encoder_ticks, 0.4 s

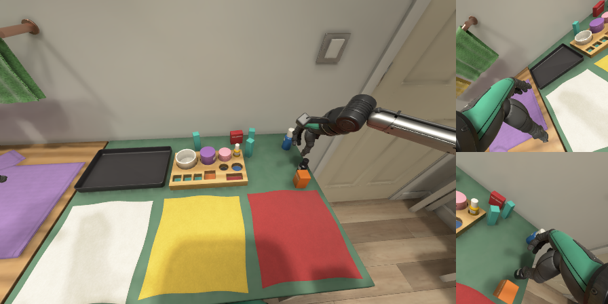R joints 84 73 -82 111 58 -58 46, 543 -294 901, 0 1 -100, 100 1 0, 36, tips 15 21 125, 24 73 125, 6 73 125, -10 40 66, -22 40 59. L joints 107 125 -83 136 89 -67 11, 330 432 1010, -1 1 -100, -100 0 1, 96, tips 15 12 123, 21 -106 124, 4 -106 125, -13 -107 122, -28 -104 102. Torso joints 228. Base. Head -5 36. Camera 149 -8 1282, 71 -7 -70, -9 -100 1
2999,2874,1119,3312,2710,1388,2576,36,15,21,125,24,73,125,6,73,125,-10,40,66,-22,40,59,3262,3471,1103,3591,3062,1283,2178,96,15,12,123,21,-106,124,4,-106,125,-13,-107,122,-28,-104,102,228,0,0,2048,1991,2458

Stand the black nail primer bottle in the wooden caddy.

2952,2919,1105,3298,2706,1460,2544,36,15,21,125,24,73,125,6,73,125,-10,40,65,-21,40,59,3261,3471,1103,3591,3061,1283,2178,96,15,12,123,21,-106,124,4,-106,125,-13,-107,122,-28,-104,102,228,0,0,2048,1991,2457
